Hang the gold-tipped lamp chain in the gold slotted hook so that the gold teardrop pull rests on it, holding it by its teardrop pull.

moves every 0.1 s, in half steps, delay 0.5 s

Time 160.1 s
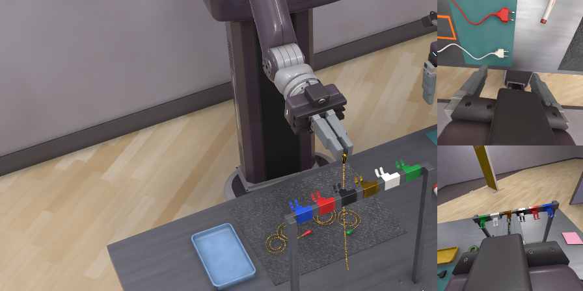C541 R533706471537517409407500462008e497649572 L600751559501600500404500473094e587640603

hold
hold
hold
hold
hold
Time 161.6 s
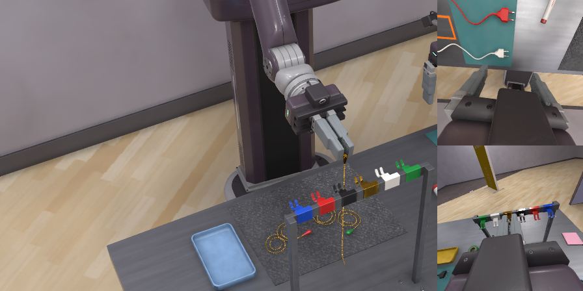C541 R534706471537517409407500462008e497649572 L600751559501600500404500473094e587640603

R502500500
R507502494
R511502494498498500500
R513502493
R515498493
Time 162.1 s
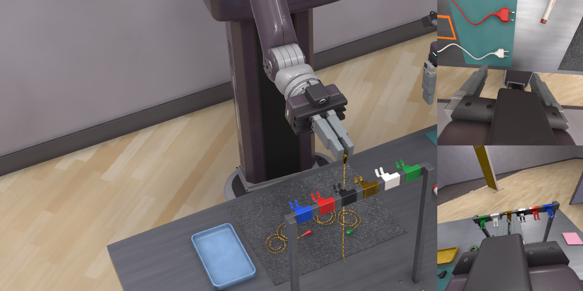C541 R534706471537517409407500462008e497649572 L600751559501600500404500473094e587640603

R512498491
R510498490
R508498488
R506502489
R504504489500498500500
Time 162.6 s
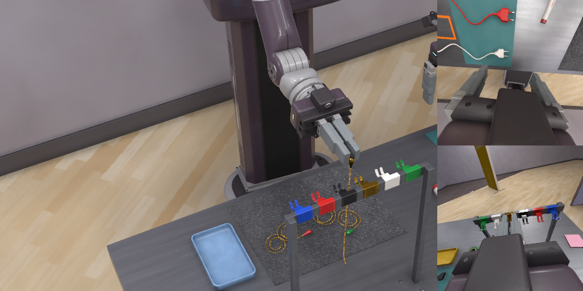C541 R536706468538517409408500462008e498651571 L600751559501600500404500473094e587640603

R502508491
R501510496
R500512500
R500508502
R499508504
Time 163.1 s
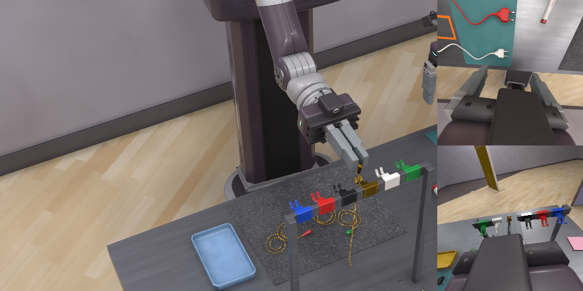C541 R539707464538517409408500461008e499655569 L600751559501600500404500473094e587640603

R499506504
hold
hold
hold
hold
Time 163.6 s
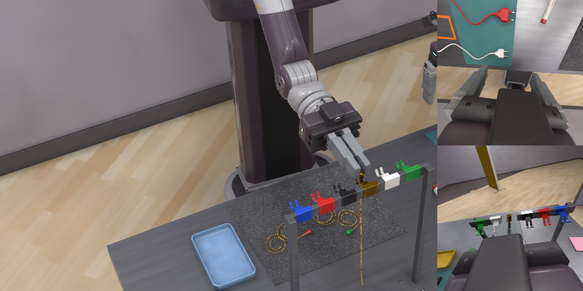C541 R540710463539517409408500461008e500658568 L600751559501600500404500473094e587640603

hold
R499498504
hold
hold
hold
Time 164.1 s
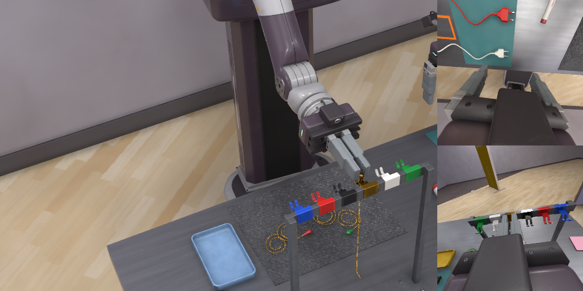C541 R539711464539517409408500461008e500658568 L600751559501600500404500473094e587640603

hold
hold
hold
hold
hold
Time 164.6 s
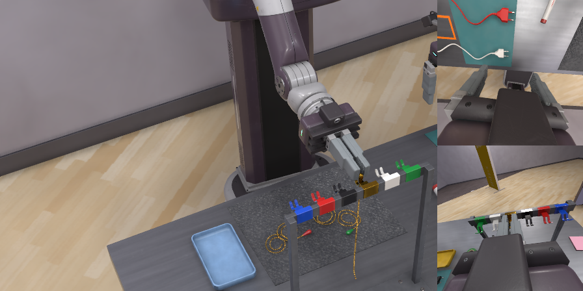C541 R539711464539517409408500461008e500658568 L600751559501600500404500473094e587640603

hold
hold
R498498502500500500509
hold
hold
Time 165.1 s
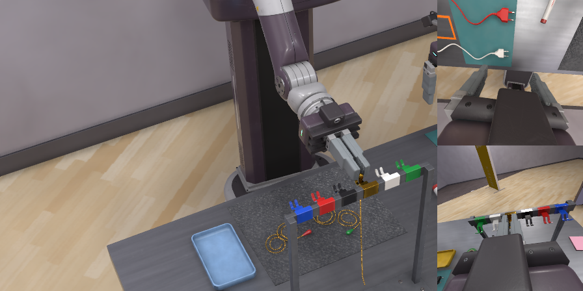C541 R539711464539517409408500461008e500658568 L600751559501600500404500473094e587640603

hold
R500496502500500500513
hold
R499496504
R496494509
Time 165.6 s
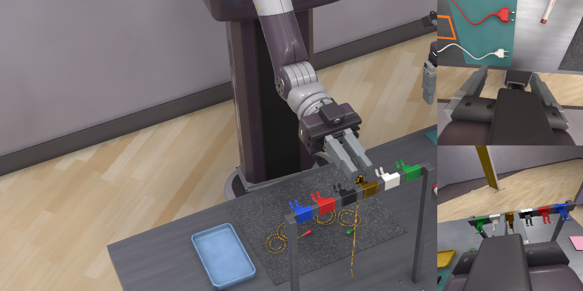C541 R539711464539517409408500461017e500658568 L600751559501600500404500473094e587640603

R493492516
R489488527
R485484538500500500519
R480482549
R475482558500500500522
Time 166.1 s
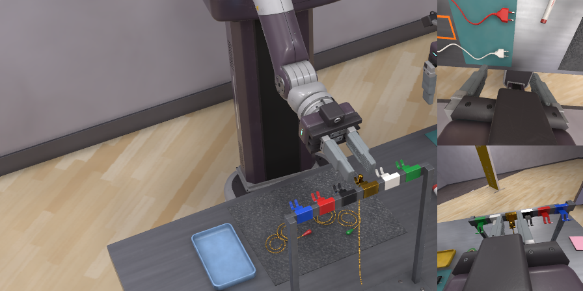C541 R539711464539517409408500461030e500658568 L600751559501600500404500473094e587640603

R474482563
R474484561500500500503
R478488550
R485492536
R492496518
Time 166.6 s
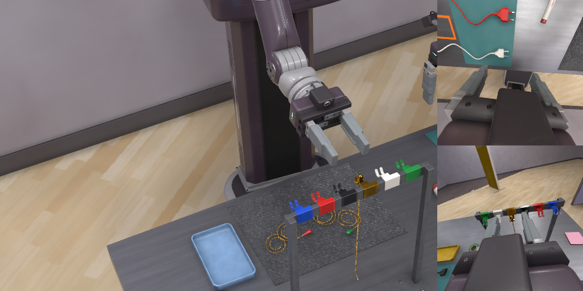C541 R535707475539517409408500461063e497648574 L600751559500600500404500473094e587640603

hold
hold
R500496502
hold
hold
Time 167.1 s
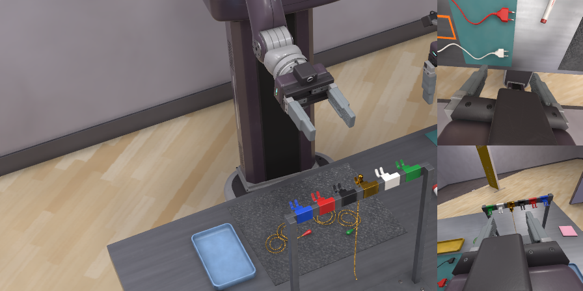C541 R530705487539517409408500461066e495641580 L600751559500600500404500473094e587640603

hold
hold
hold
hold
hold
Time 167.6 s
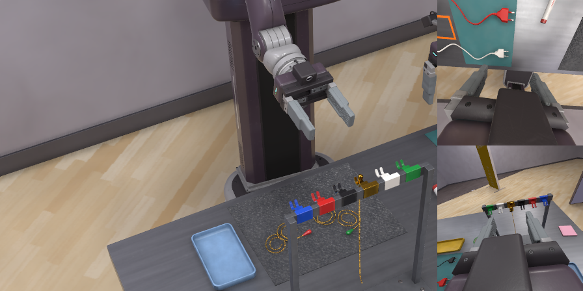C541 R530705487539517409408500461066e495640580 L600751559501600500404500473094e587640603

hold
hold
hold
hold
hold
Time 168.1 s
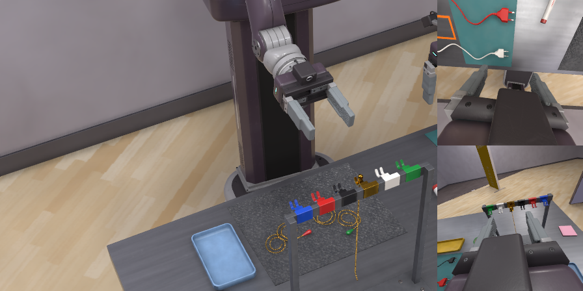C541 R530705487539517409408500461066e495640580 L600751559501600500404500473094e587640603

hold
hold
hold
hold
hold
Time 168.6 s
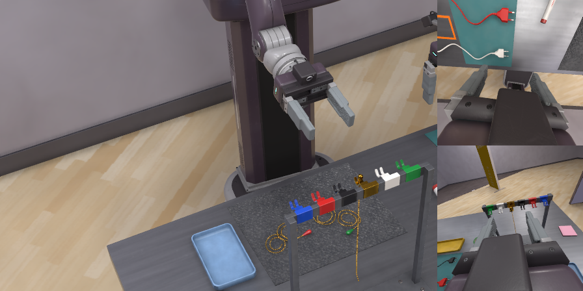C541 R530705487539517409408500461066e495640580 L600751559501600500404500473094e587640603

done
